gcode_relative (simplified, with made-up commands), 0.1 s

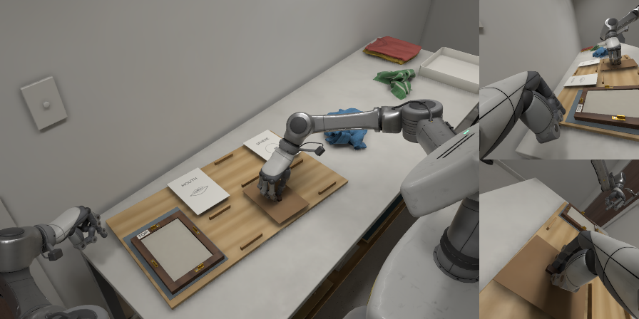R 579 -235 789, 0 0 -100, 9 100 0, 10, tips 16 36 134, 25 62 135, 7 62 135, -11 61 132. L 766 246 865, -12 -46 -88, -50 80 -34, 0, tips 22 -48 87, 19 -52 135, 7 -47 80, -11 -44 71. Base. Camera 39 442 1677, 54 -53 -65, -71 -70 -2

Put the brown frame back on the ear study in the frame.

T1 G91 G1 X-0.1 Y-0.3 Z9.9 A0.0 B0.0 C0.0 S0.0
T1 M100 (index) 0.3 -0.9 -0.2
